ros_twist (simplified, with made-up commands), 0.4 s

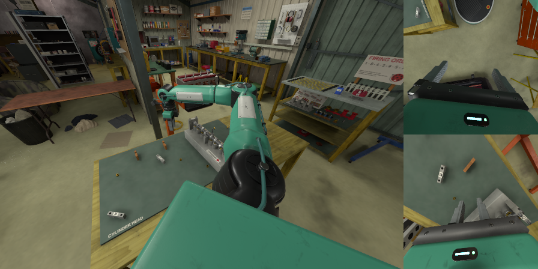R 523 -610 199, 0 -1 -100, 33 -95 1, 30. L 378 296 574, -1 0 -100, -57 82 1, 110. Base. Head -66 38. Camera 90 -80 664, 32 -71 -62, -91 -41 0

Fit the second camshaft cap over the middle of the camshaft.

right_twist: {linear: {x: 0.041, y: 0.173, z: -0.081}, angular: {x: 0.00, y: -0.01, z: -0.69}}
right_gripper: {position: 0.030}
left_twist: {linear: {x: 0.000, y: 0.000, z: 0.000}, angular: {x: 0.00, y: 0.00, z: 0.00}}
left_gripper: {position: 0.110}
cmd_vel: {linear: {x: 0.000, y: 0.000}, angular: {z: 0.000}}
head: {pan: 0.00, tilt: 0.00}
